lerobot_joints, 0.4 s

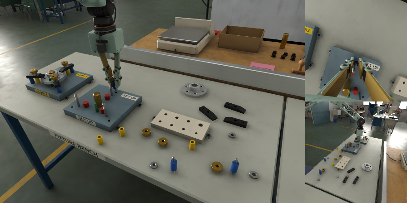R joints -24 57 67 0 56 12, 927 402 85, -1 0 -100, 22 -98 0, 19. Torso joints 159. Base. Camera 287 -204 579, 69 43 -58, 50 -86 -5
{"j1.pos": -24.2, "j2.pos": 57.3, "j3.pos": 66.9, "j4.pos": -0.1, "j5.pos": 56.2, "j6.pos": 11.7, "grip.pos": 11, "t1.pos": 158.6, "forward.pos": 0.0, "left.pos": 0.0, "turn_left.pos": 0.0}

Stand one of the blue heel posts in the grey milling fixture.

{"j1.pos": -24.1, "j2.pos": 57.6, "j3.pos": 67.4, "j4.pos": -0.2, "j5.pos": 55.3, "j6.pos": 11.7, "grip.pos": 5, "t1.pos": 158.6, "forward.pos": 0.1, "left.pos": 0.2, "turn_left.pos": 0.0}
